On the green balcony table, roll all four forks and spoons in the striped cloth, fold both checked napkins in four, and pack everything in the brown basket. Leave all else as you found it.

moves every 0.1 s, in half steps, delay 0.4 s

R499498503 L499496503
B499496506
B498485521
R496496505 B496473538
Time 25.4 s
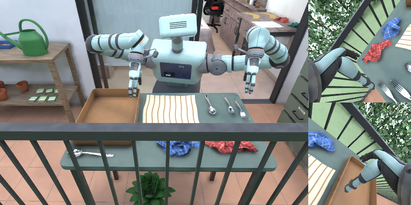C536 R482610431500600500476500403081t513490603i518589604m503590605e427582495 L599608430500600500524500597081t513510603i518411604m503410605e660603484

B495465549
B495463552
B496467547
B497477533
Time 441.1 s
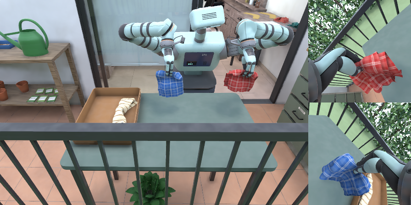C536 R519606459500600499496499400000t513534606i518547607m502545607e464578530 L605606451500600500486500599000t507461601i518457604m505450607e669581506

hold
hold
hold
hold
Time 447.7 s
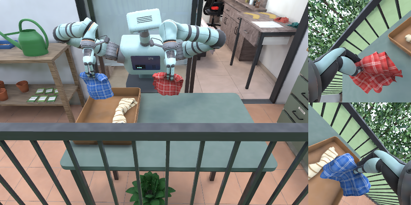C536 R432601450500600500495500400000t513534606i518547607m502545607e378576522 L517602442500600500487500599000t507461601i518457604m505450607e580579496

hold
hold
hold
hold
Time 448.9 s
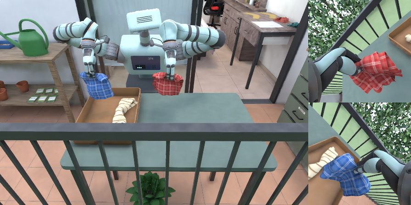C536 R432603450500600501495501400000t513534606i518547607m502545607e377576521 L517602442500600500487500599000t507461601i518457604m505450607e580579496

R501536506506500499500
R502534503506500499500
R502532499507500500500
R500530493510500501500
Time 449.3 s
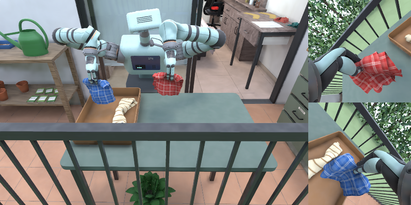C536 R432613452500600506496506400000t513534606i518547607m502545607e376579521 L517602442500600500487500599000t507461601i518457604m505450607e580579496

R501528486512500500500
R499528475511500498500
R499526466511500498500
R500524463512500500500
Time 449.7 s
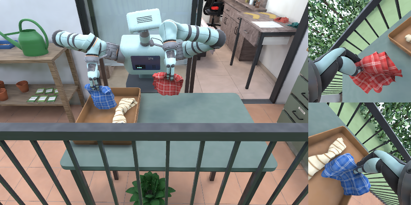C536 R432621452500599512496512401000t513534606i518547607m502545607e376581518 L517602442500600500487500599000t507461601i518457604m505450607e580579496

R500524463512500500500
R499524466507500500500
R499524470504500500500
R498524473
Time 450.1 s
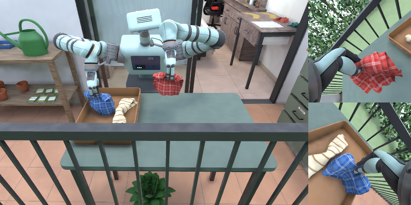C536 R432627446501598520496520402000t513534606i518547607m502545607e378583514 L517602442500600500487500599000t507461601i518457604m505450607e580579496

R498526473503500501500
R498526473504500500500
R498526473
R501524474503500501500
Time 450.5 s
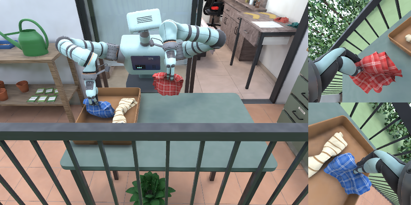C536 R432634437501596527496527404000t513534606i518547607m502545607e384586506 L517602442500600500487500599000t507461601i518457604m505450607e580579496

R500524472504500500500
R499524470500500500500
R499524470
R499524470496500500500
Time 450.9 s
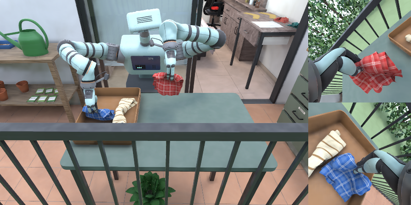C536 R431640431501595530496530405000t513534606i518547607m502545607e388590501 L517602442500600500487500599000t507461601i518457604m505450607e580579496

R499524470
R498520473496500500500
R498516476496500500500
R500512479494500501500
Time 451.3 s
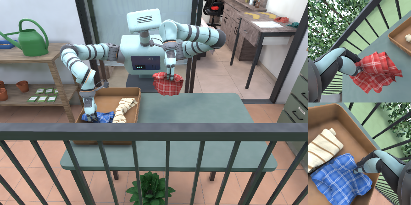C536 R431647424501595530496530405000t513534606i518547607m502545607e392594497 L517602442500600500487500599000t507461601i518457604m505450607e580579496

R499510482493500500500
R501508486493500500500
R499506487494500501500
R498504489494500501500
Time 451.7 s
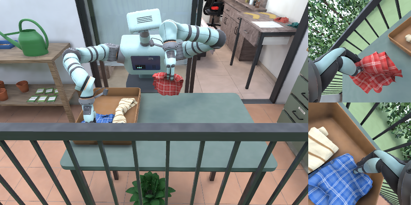C536 R431651417501596527496527404000t513534606i518547607m502545607e395597494 L517602442500600500487500599000t507461601i518457604m505450607e580579496

R500502493493500500500
R501498497
R500498500
hold
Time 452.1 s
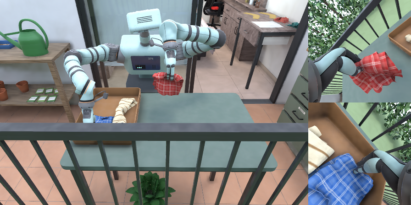C536 R431653413501597523496523403000t513534606i518547607m502545607e396599493 L518602442500600500487500599000t507461601i518457604m505450607e580579496

hold
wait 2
R501498502491496501500
R500500500484492500500
R497500499481490499500
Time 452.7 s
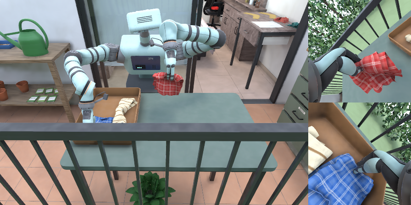C536 R431653413501598521496521402000t513534606i518547607m502545607e396600493 L518602442500600500487500599000t507461601i518457604m505450607e580579496

R497500499481490499500
R498502501481492499500
R501502502483492498500t502529488i498479491
R501500502488494500500t501522492i499484494m502494496
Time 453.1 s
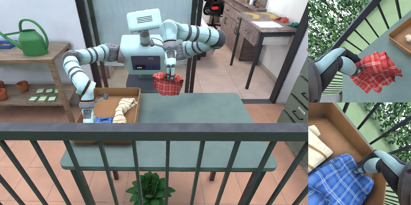C536 R431654412500599513500513401000t513534606i518547607m502545607e393600494 L518602442500600500487500599000t507461601i518457604m505450607e580579496

R499500503493498500500t500511496i499490496m502496497
R498500501495500499500t498495499i499501498m501503498
R501500502496500500500t498502498i497497499m500498499
R501498502496500500500t499497497i498501498m500503499
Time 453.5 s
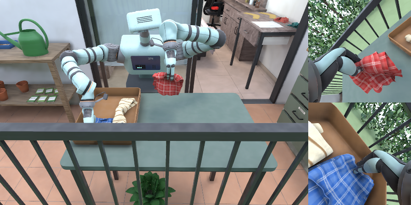C536 R431654411500600499506499400000t514534606i519547607m502545607e388601497 L517602442500600500487500599000t507461601i518457604m505450607e580579496

R499496503496500500500t499499498i499500499m500502500
R499496503496500500500t500493498i499507498m500508500
R501496502495500499500t500496499i500505499m500504500
R501494502495500499500t500492500i501508500m500507500
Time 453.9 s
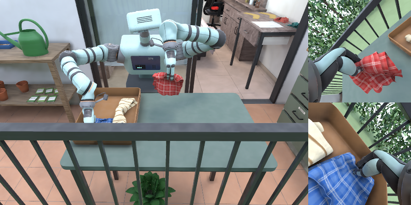C536 R431654411500600496506496400002t513532605i518546606m503546605e386602498 L517603442500600500487500599000t507461601i518457604m505450607e580579496

R499496503496500500500t500495501i501505501
R499496503496500500500t500493501i501507501m500508500
R502494503t500496501i500504501m500504500
R502486503497500499500t500495500i500505500m500505500
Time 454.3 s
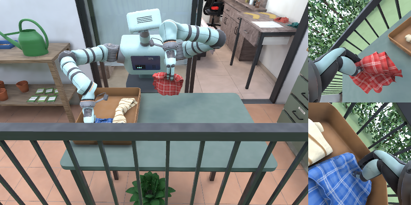C536 R430654411500600492506492401012t512527603i517551604m503551605e386602498 L517602442500600500487500599000t507461601i518457604m505450607e580579496

R500476504t500498500i500502500m500502500
R500466507t501497500i500503500m500503500
R501460509t501497500i500503500m500503500
R500456512501504497500
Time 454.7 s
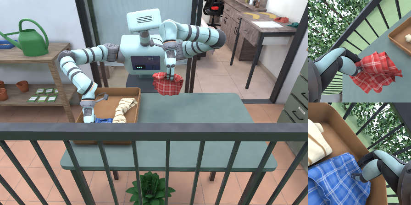C536 R431653411501599489506489401026t512520604i518559605m503559605e385602499 L517602442500600500487500599000t507461601i518457604m505450607e580579496

R499452514500508496500t500497500i500503500m500502500
R498450517501508495500m500502500
R495448519501508495500t500497500i500503500m500503500
R494450522499508494500
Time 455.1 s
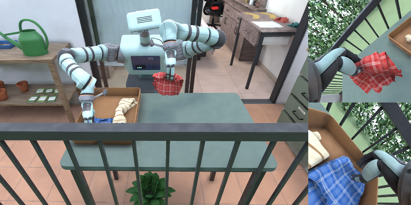C536 R430645412501599489505489401033t513517604i518562605m503562605e384598501 L517602442500600500487500599000t507461601i518457604m505450607e580579496

R495454524499508494500
R494458529501508495500
R491462533501508495500e490480519
R490464538501508495500
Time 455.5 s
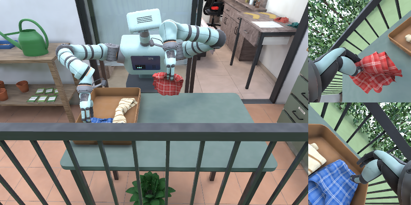C536 R429635416505599489498489401039t513514604i518565605m503565605e382594504 L517602442500600500487500599000t507461601i518457604m505450607e580579496

R488464544501510495500
R487466549501510495500
R484470553501508495500
R481472559501508495500
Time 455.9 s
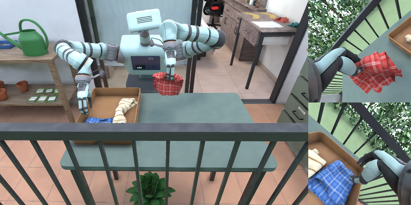C536 R428627423509599489491490401040t513514604i518566605m503566605e378589510 L517603442500600500487500599000t507461601i518457604m505450607e580579496

R480474565504508495500
R479474568503508494500
R480480565501508495500
R489488541
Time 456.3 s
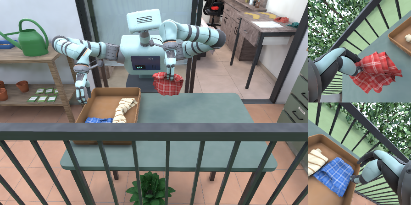C536 R424620434512599488484490402040t513513604i518566605m503566605e372587519 L517602442500600500487500599000t507461601i518457604m505450607e580579496

R499494514
hold
hold
hold
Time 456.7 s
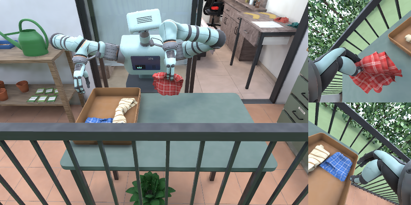C536 R420617447515598488479492403040t513513604i518566605m503566605e367587528 L517602442500600500487500599000t507461601i518457604m505450607e580579496

hold
hold
hold
R501496502
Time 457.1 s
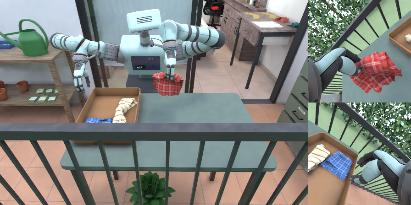C536 R420617447515598489479492403040t513513604i518566605m503566605e367587528 L517603442500600500487500599000t507461601i518457604m505450607e580579496

hold
hold
B499498500
B495490500
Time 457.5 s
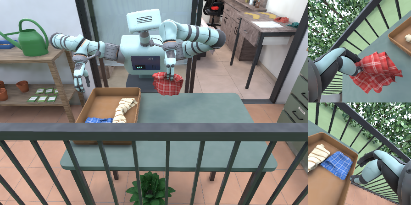C536 R420617447515598489479492403040t513513604i518566605m503566605e367587528 L517602442500600500487500599000t507461601i518457604m505450607e580579496

B489478500
B484465501
B479455501
B476450500
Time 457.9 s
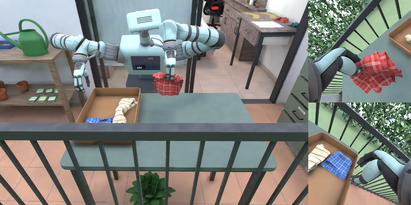C536 R420617447515598489479493403040t513513604i518566605m503566605e365587529 L517603442500600500487500599000t507461601i518457604m505450607e578579497

B476450500
B478454501
B482463501
B488474500
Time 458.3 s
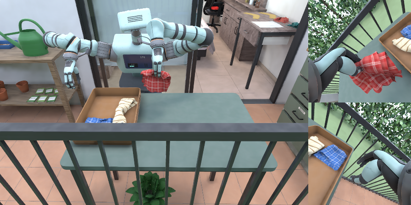C536 R400616458515598489479492403040t513513604i518566605m503566605e347587539 L497602453500600500487500599000t507461601i518457604m505450607e560579507

B494487499
hold
hold
hold
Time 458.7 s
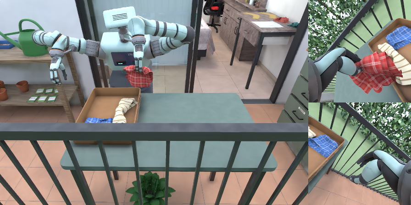C536 R384616466516598489479492403040t513513604i518566605m503566605e331587547 L481602462501600499487501599000t507461601i518457604m505450607e544579516

hold
hold
hold
hold
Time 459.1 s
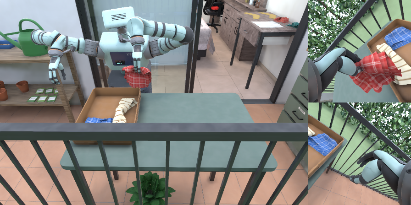C536 R385617466515598489479493403040t513513604i518566605m503566605e330587548 L482603461500600500487500599000t507461601i518457604m505450607e543579516

hold
hold
hold
L460496514
